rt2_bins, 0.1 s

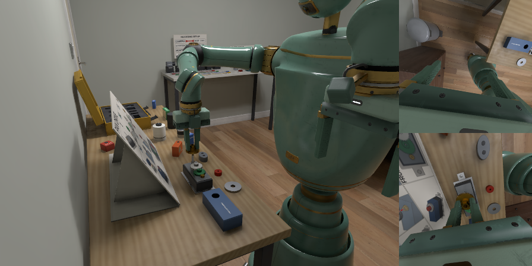R 458 -135 118, 0 1 -100, -100 6 0, 20. L 370 347 275, 0 0 -100, 0 -100 0, 110. Base. Camera 716 576 476, -34 -86 -38, -93 38 -1

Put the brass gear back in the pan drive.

0 128 128 126 128 128 128 227 128 128 128 128 128 128 0 128 128 128
